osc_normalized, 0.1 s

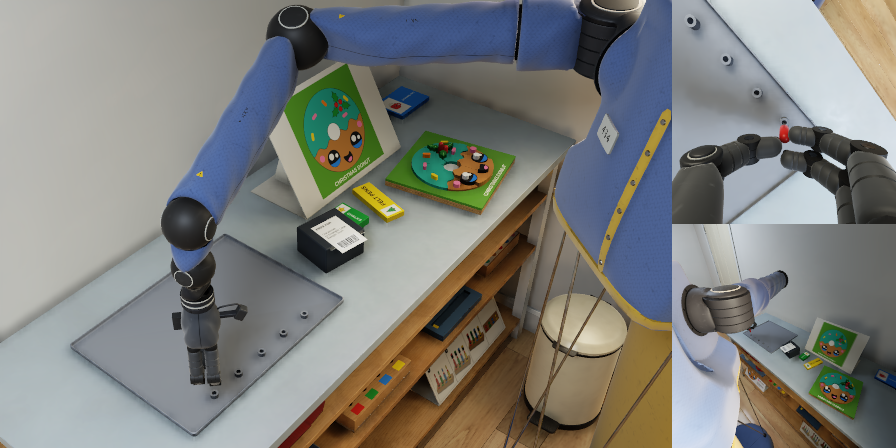R 851 -114 78, 0 2 -100, 9 100 2, 2, tips 0 -14 159, 15 14 161, -15 7 158. Camera 851 950 1276, -18 -76 -63, -98 22 1

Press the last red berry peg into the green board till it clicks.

[-0.044, -0.043, 0.077, 0.000, 0.000, 0.000, 1.00, 0.000, 0.000, 0.000, 0.000, 0.000, 0.000, 0.000, 0.000, 0.000]
